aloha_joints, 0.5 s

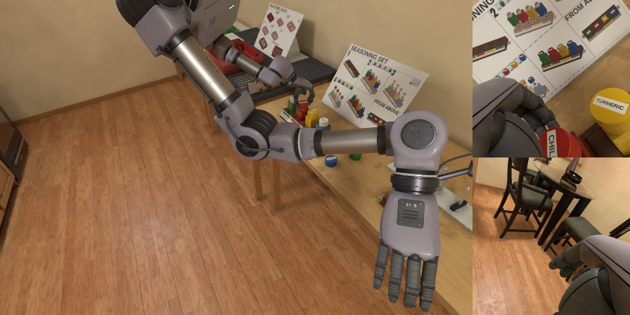R joints 31 5 74 -35 -96 85, 576 -419 323, 13 -4 -99, -2 -100 3, 96, tips 15 -12 123, 26 105 124, 5 106 125, -16 106 122, -40 102 103. L joints -42 19 105 -24 -42 72, 215 420 111, 0 0 -100, -76 -65 0, 37, tips 14 -18 124, 23 -71 125, 5 -69 125, -12 -43 55, -28 -41 51. Torso joints 779. Base. Camera 447 -735 809, -36 67 -64, 92 37 -13
[-0.737, 0.330, 1.837, -0.424, -0.736, 1.248, 0.38, 0.014, -0.018, 0.124, 0.023, -0.071, 0.125, 0.005, -0.069, 0.125, -0.012, -0.043, 0.055, -0.028, -0.041, 0.051, 0.544, 0.080, 1.283, -0.612, -1.668, 1.488, 1.00, 0.015, -0.012, 0.123, 0.026, 0.105, 0.124, 0.005, 0.106, 0.125, -0.016, 0.106, 0.122, -0.040, 0.102, 0.103, 0.779, 0.000, 0.000, 0.000]

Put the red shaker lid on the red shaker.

[-0.821, 0.645, 1.870, 0.496, -0.351, 0.021, 0.23, 0.018, -0.048, 0.116, 0.022, -0.056, 0.122, 0.005, -0.055, 0.120, -0.012, -0.043, 0.055, -0.028, -0.041, 0.051, 0.545, 0.081, 1.284, -0.612, -1.667, 1.488, 1.00, 0.015, -0.012, 0.123, 0.026, 0.105, 0.124, 0.005, 0.106, 0.125, -0.016, 0.106, 0.122, -0.040, 0.102, 0.103, 0.778, 0.000, 0.000, 0.000]
